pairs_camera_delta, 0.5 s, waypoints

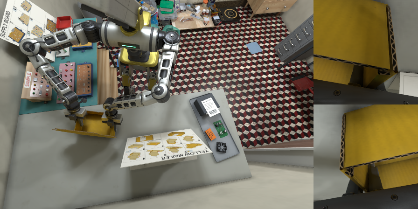R -491 126 894, -8 78 62, 99 12 -2, 10. L -274 160 898, -9 77 63, 99 12 -1, 9. Base. Camera 935, 3 -32 -95

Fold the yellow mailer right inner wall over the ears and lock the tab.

R: position x=+0 y=+1 z=+0 rotation rx=+0.6 ry=-0.3 rz=+0.8 grip=-4 | L: position x=+1 y=+2 z=+6 rotation rx=-0.1 ry=+0.1 rz=+0.4 grip=-2
